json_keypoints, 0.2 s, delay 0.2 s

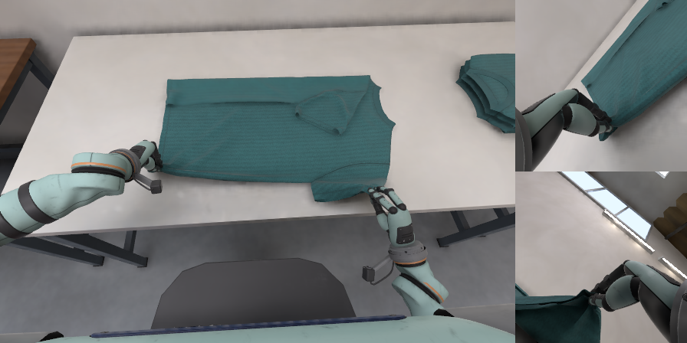R 308 -263 891, 94 21 -28, 27 6 96, 0, tips 13 30 105, 18 40 105, 3 37 104. L 422 225 843, 9 -1 -100, -99 8 -9, 0, tips 13 -33 105, 18 -41 105, 3 -39 104. Base. Head -3 56. Camera 113 -3 1372, 47 -3 -88, -5 -100 1
{"right": {"points": [195.3, -288.3, 924.5, 305.2, -264.1, 881.7, 310.6, -262.8, 900.9], "thumb": [13.2, 29.7, 105.1], "index": [17.8, 39.7, 104.7], "middle": [3.2, 36.6, 103.9]}, "left": {"points": [411.1, 225.9, 962.5, 412.4, 226.0, 842.1, 432.3, 224.4, 844.0], "thumb": [12.7, -32.7, 105.5], "index": [18.2, -41.4, 105.3], "middle": [3.0, -39.0, 104.5]}, "base": [0.0, 0.0, 0.000], "head": [-0.051, 0.978]}

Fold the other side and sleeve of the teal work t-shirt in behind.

{"right": {"points": [231.1, -287.6, 976.0, 336.8, -264.4, 923.1, 343.9, -262.8, 941.8], "thumb": [16.6, 61.5, 89.2], "index": [14.9, 20.1, 94.3], "middle": [4.7, 29.3, 99.3]}, "left": {"points": [419.5, 226.4, 975.1, 423.6, 226.3, 854.7, 443.4, 224.7, 857.1], "thumb": [16.8, -65.8, 87.8], "index": [14.8, -19.6, 93.4], "middle": [4.4, -30.8, 99.6]}, "base": [-0.1, 0.0, 0.000]}
